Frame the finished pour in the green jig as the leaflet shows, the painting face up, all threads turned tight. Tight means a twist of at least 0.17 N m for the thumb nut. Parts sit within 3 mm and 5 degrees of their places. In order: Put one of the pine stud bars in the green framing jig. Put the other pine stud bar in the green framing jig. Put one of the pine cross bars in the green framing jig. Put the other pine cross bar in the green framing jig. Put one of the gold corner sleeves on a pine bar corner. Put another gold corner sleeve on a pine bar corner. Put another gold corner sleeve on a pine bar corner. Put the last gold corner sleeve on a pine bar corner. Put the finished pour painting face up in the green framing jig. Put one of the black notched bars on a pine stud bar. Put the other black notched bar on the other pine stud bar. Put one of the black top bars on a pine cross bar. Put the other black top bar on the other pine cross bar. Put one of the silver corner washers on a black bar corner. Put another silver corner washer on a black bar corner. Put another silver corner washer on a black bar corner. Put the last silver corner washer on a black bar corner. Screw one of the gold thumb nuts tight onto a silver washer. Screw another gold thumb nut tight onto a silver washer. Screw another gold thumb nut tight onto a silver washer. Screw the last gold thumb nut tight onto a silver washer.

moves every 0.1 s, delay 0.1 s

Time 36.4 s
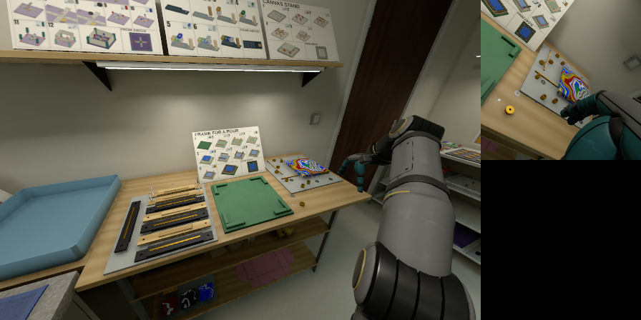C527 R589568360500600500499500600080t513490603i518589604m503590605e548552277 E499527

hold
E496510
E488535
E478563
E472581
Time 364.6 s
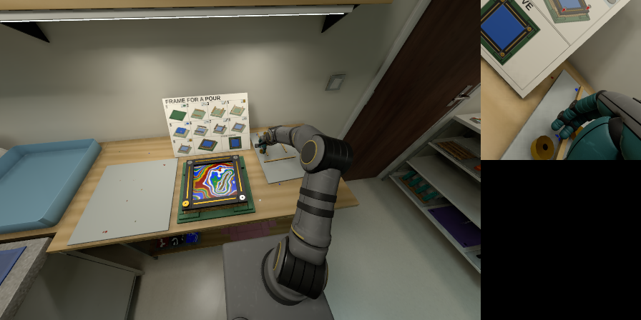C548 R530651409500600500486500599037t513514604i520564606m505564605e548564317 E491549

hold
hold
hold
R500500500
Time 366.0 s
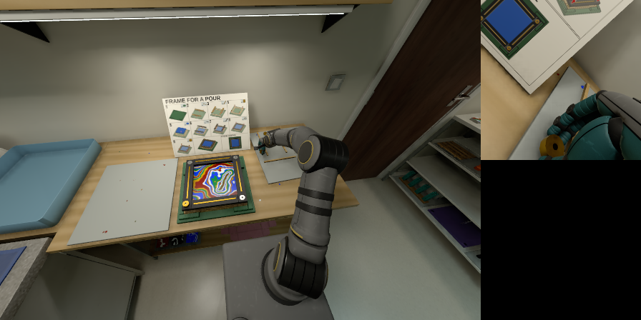C548 R530654409500600500486500599019t512521605i520553606m505553605e547565318 E491549

Rt501505499i499495499m500499499
Rt501515497i499492498m500497498
Rt501518496i499491498m500496498
R500498500m500495498
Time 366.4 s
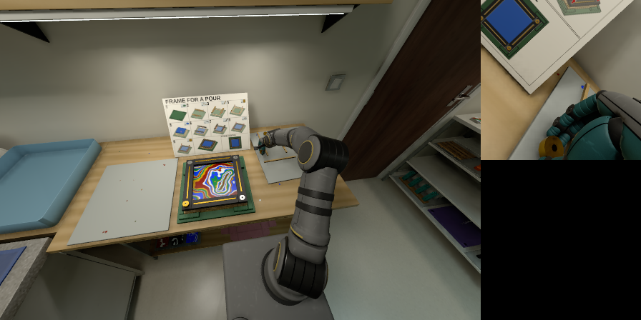C548 R530654409500600500486500599018t513520604i520551606m505552605e547565318 E491549

R500494500i498490497m500494498
R500489500t503516496m500493497
R501485500
R501486500t503517495
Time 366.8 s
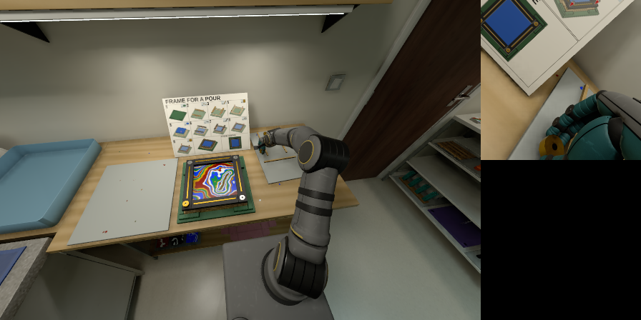C548 R529652409500600500486500599017t512522605i520551606m505552605e547564317 E491549

R501490500i498489496
hold
R500498500t503518495
Rt503518494
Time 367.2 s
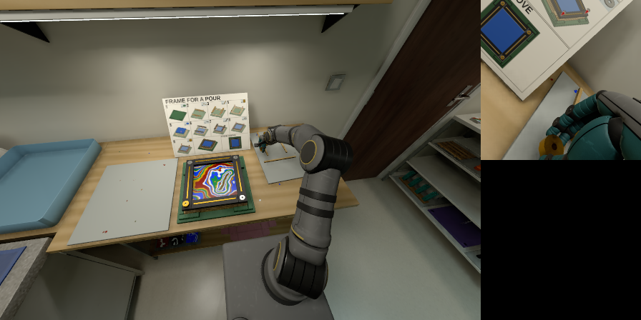C548 R530649409500600500486500599016t512522605i520551606m506552605e547563316 E491549

Rt503519494i498488496m499493497
R500497500
R500486500500497499500
R499471500500493500500t503520494i497487495
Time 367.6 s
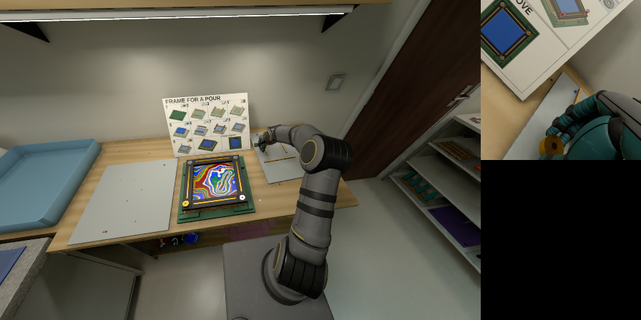C548 R529648409500600500485500599016t512522604i521551606m505551605e548563316 E491549

R491453495500487500500m500492497
R479443488500482500500
R460452477500477500500t503521493
R444470468500474500500
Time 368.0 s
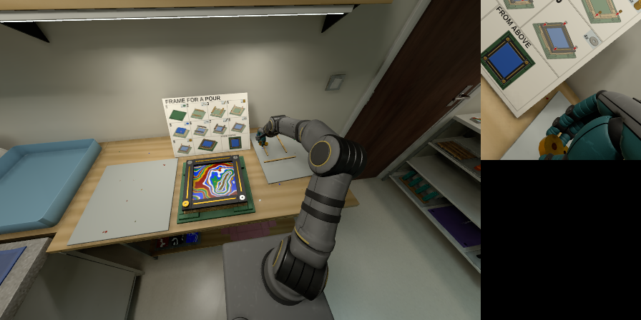C548 R526634407500600500472500596016t513522604i520551606m505551605e551560312 E491549

R433490463500473500500
R432503462499475500500
R443513468499480500500
R458519476499486501500
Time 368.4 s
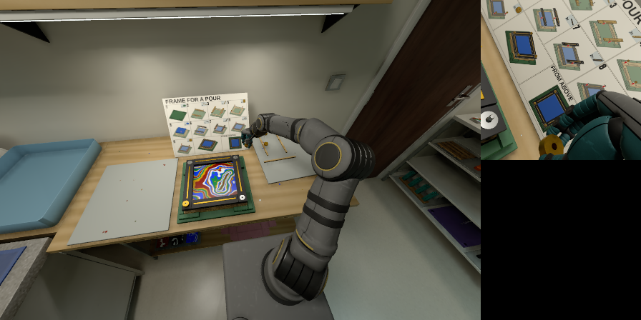C548 R505630396501600500446500584016t513522604i520551606m505551605e550557308 E491549

R476517486
hold
hold
hold
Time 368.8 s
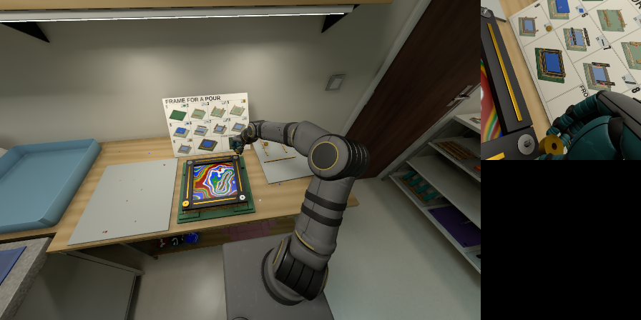C548 R497635391500600500439500579016t513522604i520551606m505551605e549557309 E491549

hold
R497503498
R493505497499500501500
R491506496
R492505496
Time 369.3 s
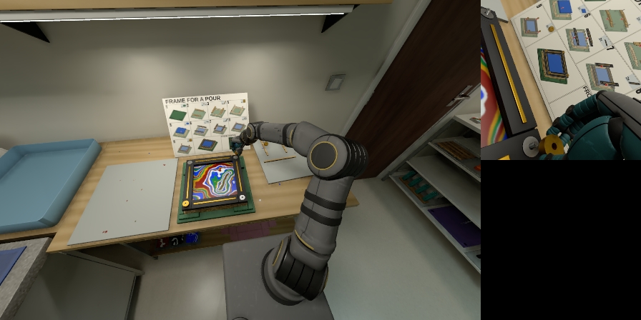C548 R495637390499600499439500579016t513522604i520551606m505551605e548557309 E491549

R495505497500500501500
R498506499
R499506500i498486494m500493497
R500506500
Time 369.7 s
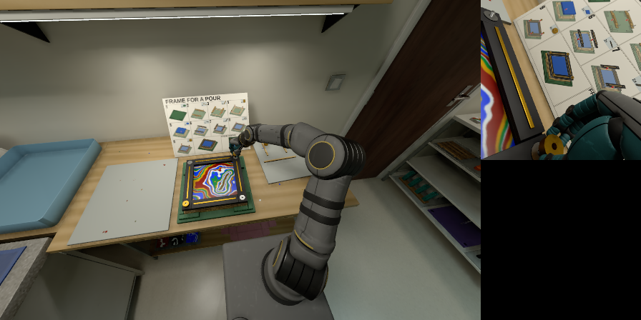C548 R494639390499600499439500579016t513522604i520551606m505551605e548558310 E491549

R500504500
hold
hold
hold
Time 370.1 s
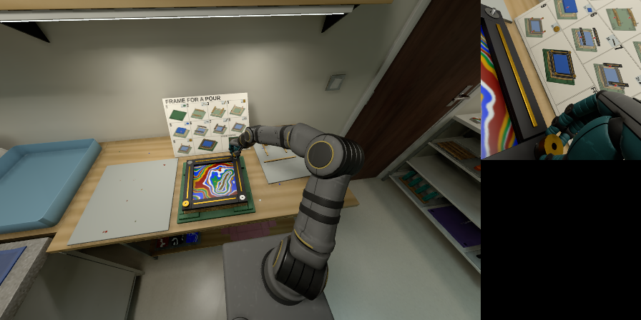C548 R494640390498600499439500579016t512522604i522551605m506551605e548558310 E491549

R500501500
R500502500500502500500
R501503500499517500500
R501502499499534500500e455481483
R501501499500547499500t505521493
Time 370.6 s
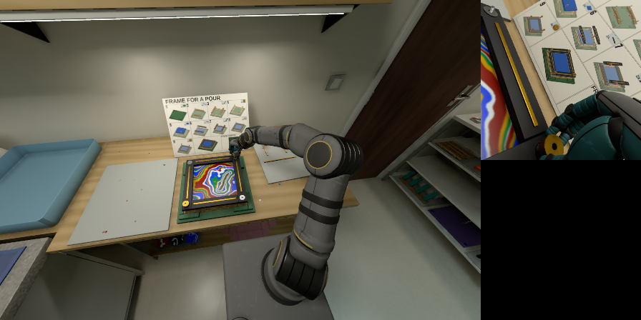C548 R493640390498600498445500584016t511522604i522550605m506551605e542555309 E491549

R501500500500552500500e436485477
R502499500501554500500
R502499500501558500500t507520493i496486495
R502499500502565499500
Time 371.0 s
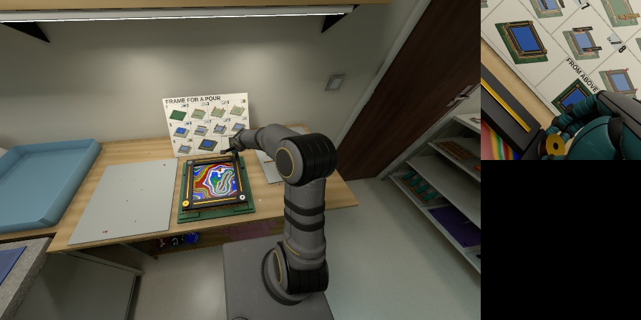C548 R494640390498600498491502600015t511523604i522551605m506552605e527552304 E491549

R502500500502571499500e458519510
R501500500502574498500
R501500499501563499500
R500500499501541499500
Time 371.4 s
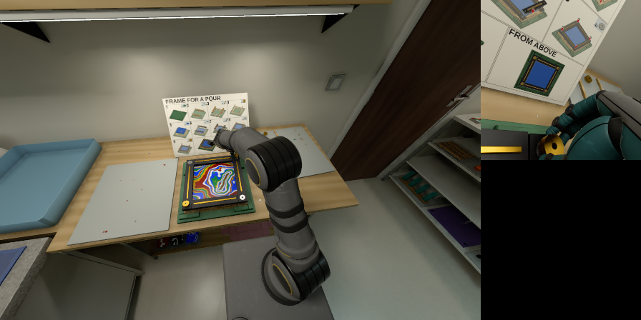C548 R494640390498600500560501580016t513522604i521551606m506551605e513556305 E491549

hold
hold
hold
hold
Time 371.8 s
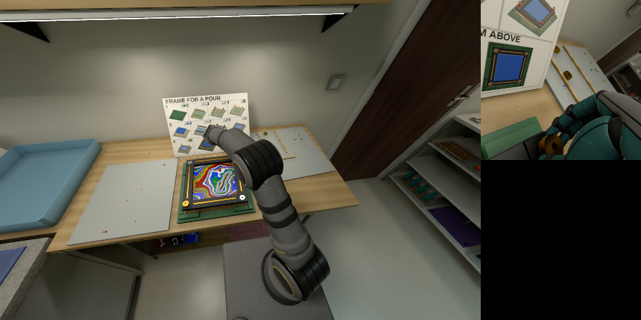C548 R494640389499600502584500554016t513522604i521551606m506551605e508561309 E491549

Rt504516496i497489496m499495498
R501501501t501505499i499496499m500498499
R502501501500501499500t500499500i500501500m500501500
R503500502500501498500t500499500
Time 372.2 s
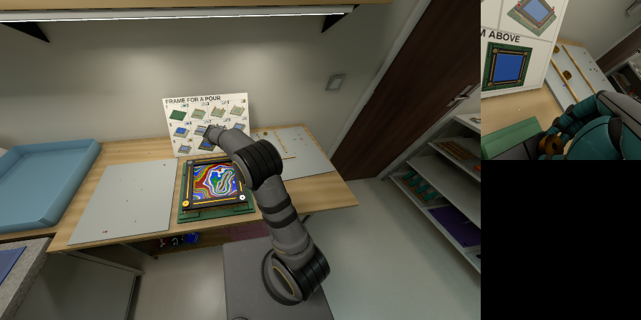C548 R494640390499600502584500554017t513521604i521551606m505551605e508562309 E491549

R503500502500500497500t500499500i500502500m500502500
R504499504500499497500t500498500i500503500m500503500
R503499508500496497500t501496500i500507500m500507500
R502499513500492498500t501495499i500509499m500508500
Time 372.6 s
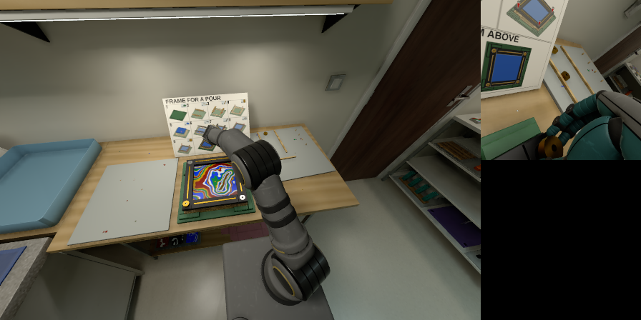C548 R495640390502600502584498554022t512518605i521553606m505553605e508562309 E491549

R503500516500488499500
R505500517500486500500i499504500m500504500
R508500515500486500500
R512499512500486500500t500504500
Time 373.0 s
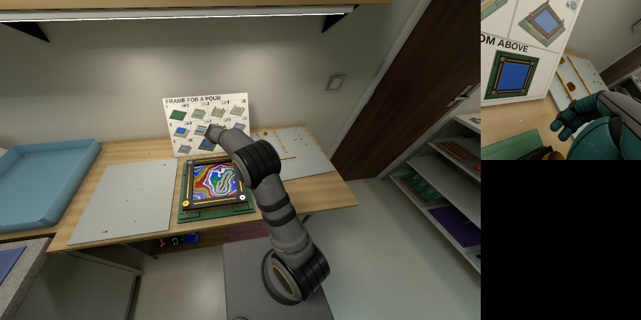C548 R496640394503600502578496563038t513510604i521562605m505561605e508563310 E491549

R515500506500486500500
R517499499500486500500t498508500
R515500492500486500500t496509500
R511500486500486500500t492509500
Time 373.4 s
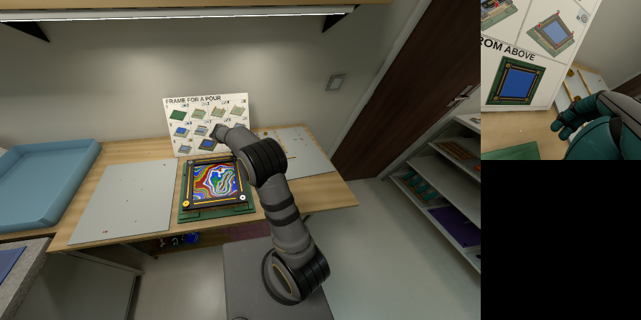C548 R499640397502600503566496575038t521511604i520562606m505562605e513559308 E491549

R504501484500486500500t490506500
R496501484500485500500t488499501
R488501487500485500500t488492501
R483501492499485500500t491487502
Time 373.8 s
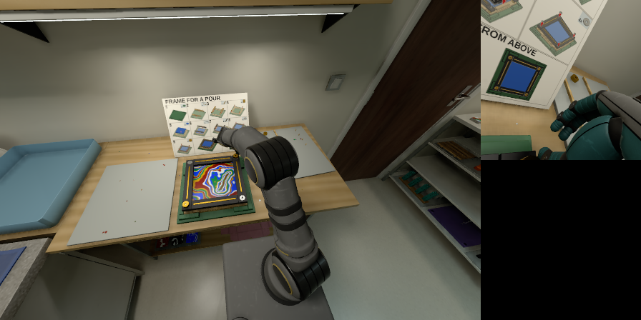C548 R500640393502600503554496584021t513528603i520562606m505562605e514555304 E491549

R482501497499485500500t496484502
R483501502500485500500t500486501
R485500507500486501500t504490501
R487500511500486501500t507494501
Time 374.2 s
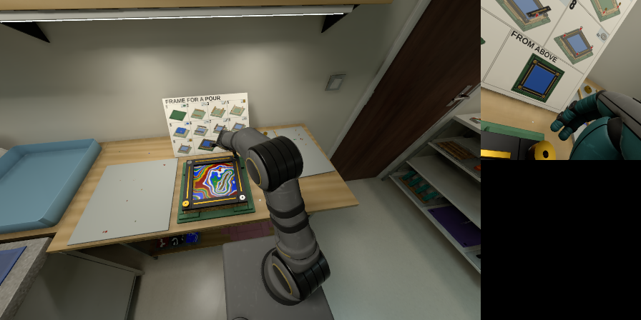C548 R495640392502600503539496592036t503512604i520562606m505562605e515555304 E491549

R493500515500486500500t508498501
R498500516500486500500t507502500
R505499516500486500500t507506500
R511500513500486500500t504508500
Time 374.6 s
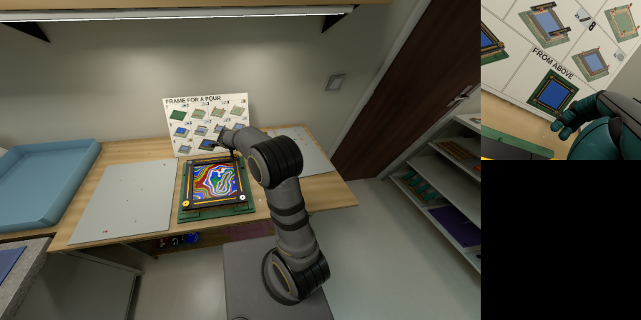C548 R492640396501600503524497597044t513505605i520562606m505562605e517556307 E491549

R515499507500486501500t501510499
R517500500500486500500t497511499
R515500493500486500500t494511499
R513500488500486500500t489508500
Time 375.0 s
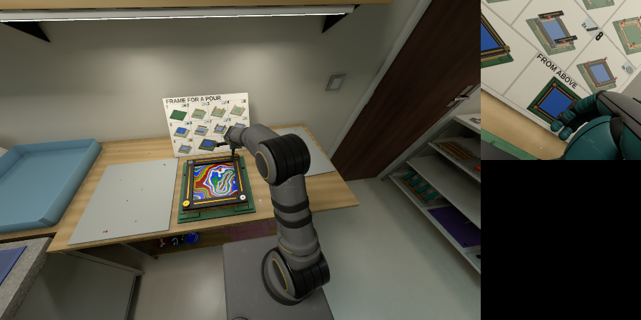C548 R495640398500600503511497599038t524511604i520562606m505562605e521555307 E491549

R507501485500486500500t486502500
R501502483500485500500t485495501
R493502485500485500500t486488502
R488502487500485500500t490483503
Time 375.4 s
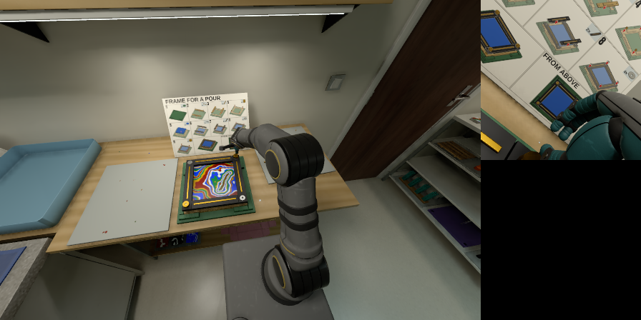C548 R496640395500600504496496600019t515530601i520562606m505562605e525553304 E491549

R485502491499485500500t495479503
R483502496499486500500t501479503
R483502501499486500500t505483502
R484501507500486500500t510490502
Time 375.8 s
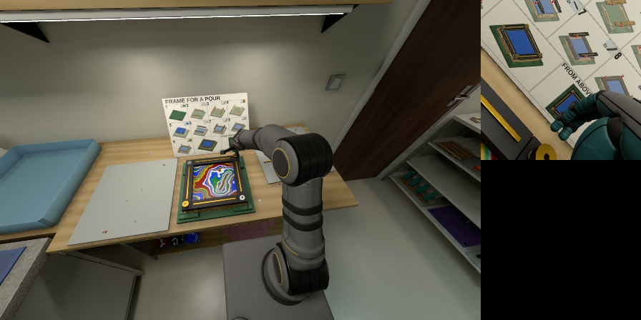C548 R493640392500600503480497598035t500514603i520562606m505562605e528553305 E491549

R488500512500486500500t512497501
R494500515500486501500t512504501
R502500515500486501500t510509501
R508500513500486501500t506513501
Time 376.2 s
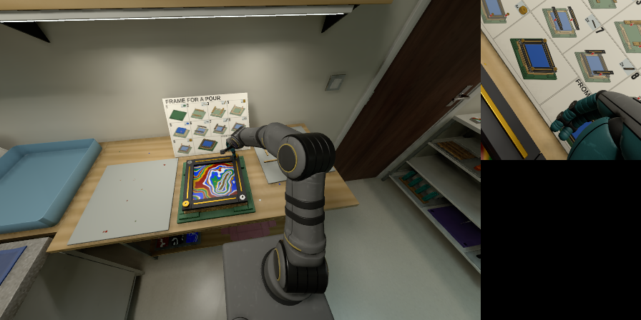C548 R488640396499600503463497593049t514499604i520562606m505562605e534557311 E491549

R514500507500486501500t500516500
R517500502500486500500t497518500
R518500496500486500500t492518499
R517500493501486500500t489516499
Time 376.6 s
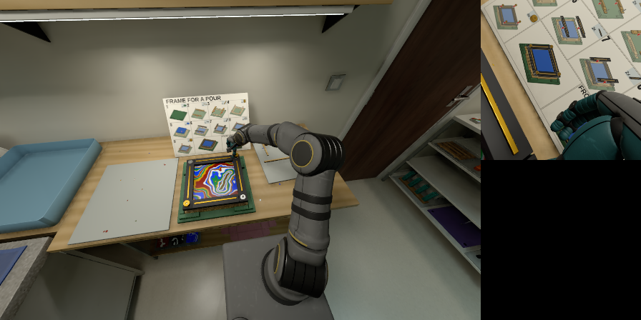C548 R491640397498600502451497587042t528507604i520562606m505562605e542559314 E491549

R514501495501489500500t485512500
Rt483507500
R509501502500497500500t481504500
R508501504t478502500
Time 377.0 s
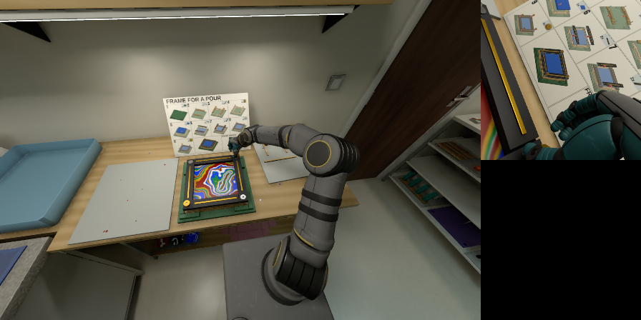C548 R493640394498600503441496580030t531519603i520562606m505562605e549560313 E491549

Rt476503500
Rt477506499
Rt481510497
R499498499t497501500
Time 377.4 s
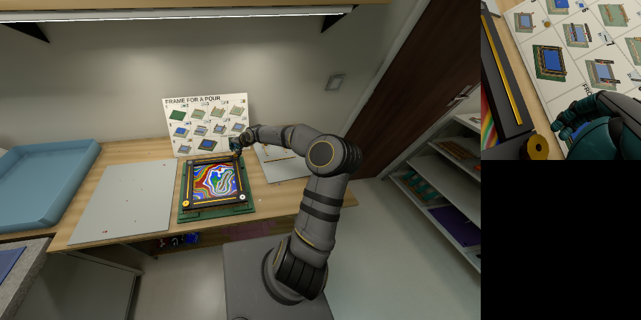C548 R494640395498600503440496580032t509517604i520562606m505562605e549561313 E491549

R497492496499500499500t506498501
R496488493t510496502
R497487488498500499500t508498501
R500493486498500499500t505499501
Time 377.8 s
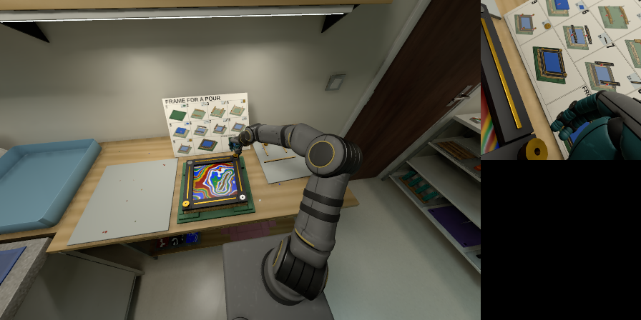C548 R494639394498600502440497580031t508518604i520562606m505562605e549560312 E491549

R502503487498500499500
R502510491t501500500
R501509495499500499500
hold
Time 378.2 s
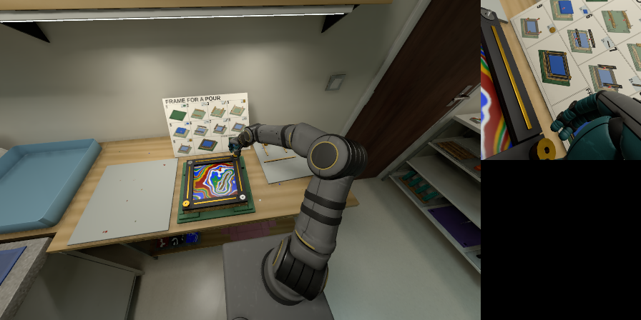C548 R494639390499600500440499580032t513517605i520562606m505562605e549558310 E491549

hold
hold
R498502503501500501500
R496503506503499502500
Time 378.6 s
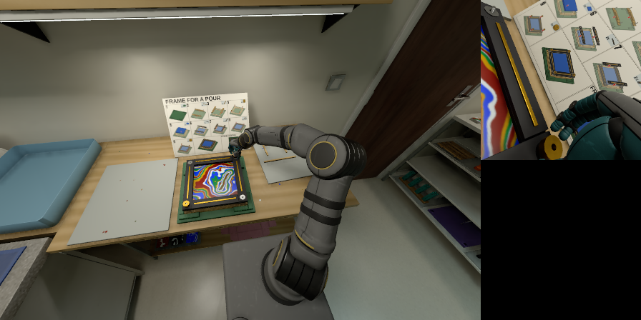C548 R494639389500600500440500580032t513517604i520562606m505562605e548558310 E491549

R491503505503497502500
R488501503502494502500
R485500502501491501500
R484500503500490501500
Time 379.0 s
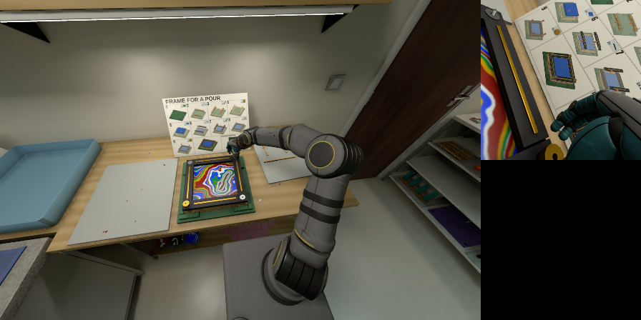C548 R490640391498600503436497577035t513514605i520562606m505562605e549560312 E491549

R486500507500489500500t500504500e508517515
R487500511500489500500t500506500e508520517
R493500514500489500500t499507500e510523518
R500500516500490500500t498507499
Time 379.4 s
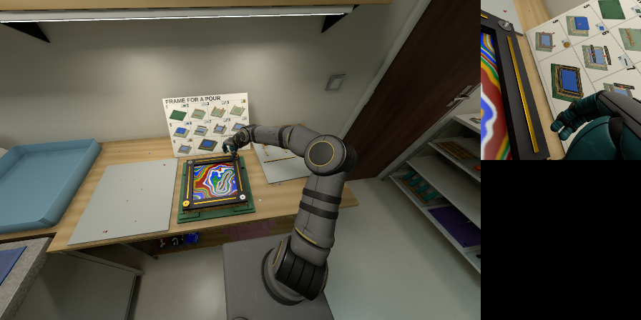C548 R486640393498600502427497568034t515515605i520562606m505562605e551566317 E491549

R508500514500490500500t496506499
R514500510500490500500
R517500503500489500500t495500500
R517500496500489500500t495496500
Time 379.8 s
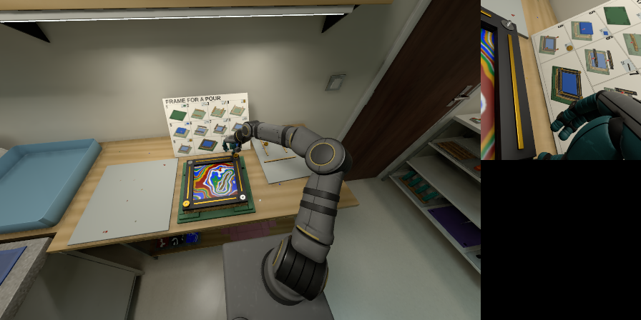C548 R489640396498600502420497560024t514524604i520562606m505562605e556572320 E491549

R514500490500489500500t496494501
R510501486500489500500t498491501
R504501484500489500500t500490501
R499500484500489501500t503490501
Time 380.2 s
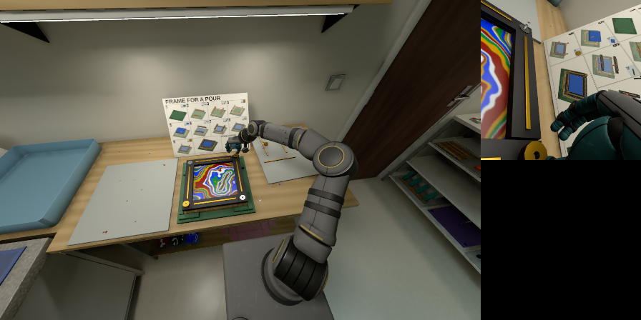C548 R492640393497600502414497551026t508523603i520562606m505562605e559573319 E491549

R495500484500489501500t505491501
R490500486499489500500t508494501
R487500490499490500500t509499501
R484500495499490500500t509503501
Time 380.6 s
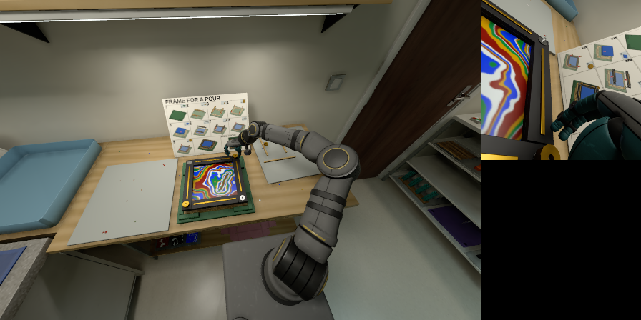C548 R490640389497600502409496540039t509509604i520562606m505562605e562575319 E491549

R484500501500490500500t507506500
R485500506500489500500t505509500
R490500511500489500500t501511500
R497500514500489500500t499508500
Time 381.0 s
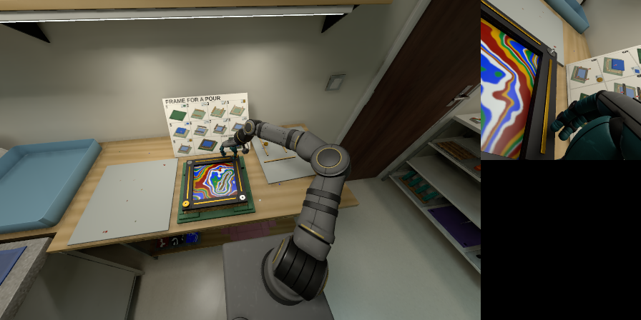C548 R485640390497600501404497528036t520513605i520562606m505562605e559580324 E491549

R504500514500489500500t496507499
R511500512500490500500t494504499
R516501506500490500500t492500500
R518501500500490500500t491496501
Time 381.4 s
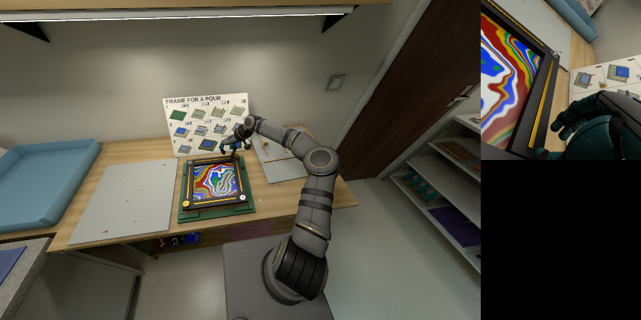C548 R486640393497600500402497518024t518525603i520562606m505562605e557584326 E491549

R516500494500489500500t492493501
R514500490500489500500t495488502
R510501486500489500500t498486502
R505501484500489500500t501486502
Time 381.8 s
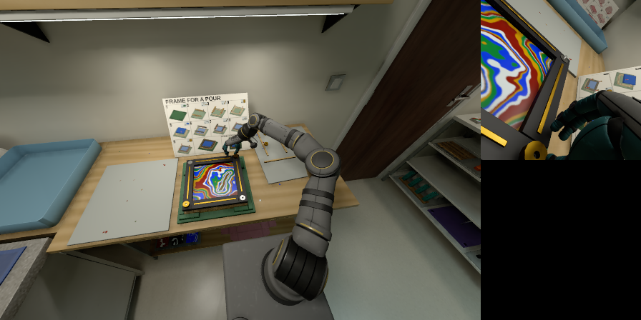C548 R490640392497600500400497507025t507524603i520562606m505562605e559586326 E491549

R500500483500489500500t504489501
R495500484500490500500t507493501
R490499487499490500500t509498501
R486500490499490500500t509503501
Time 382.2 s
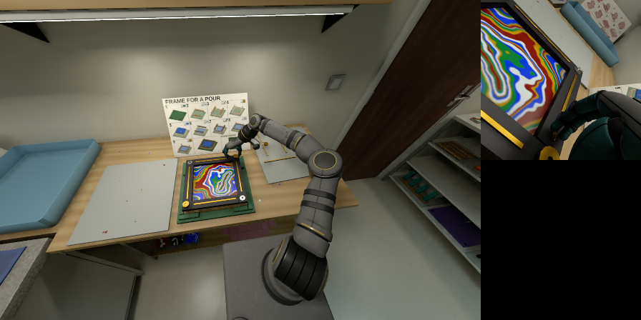C548 R490640387497600500400497495041t507508604i520562606m505562605e560586326 E491549

R483500495499489500500t508507500
R482500498500489500500t505511500
R486500495500489500500t502512499
R494500490501489499500t498512499e496504503
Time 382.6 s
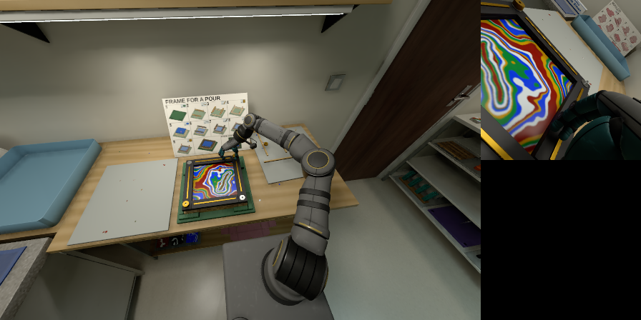C548 R485640385497600499402497482036t518513605i520562606m505562605e555588329 E491549

R509500487500489499500t496508499
R522499490500490499500t496502500
R528499499500490499500t497499500
R527500510500490498500
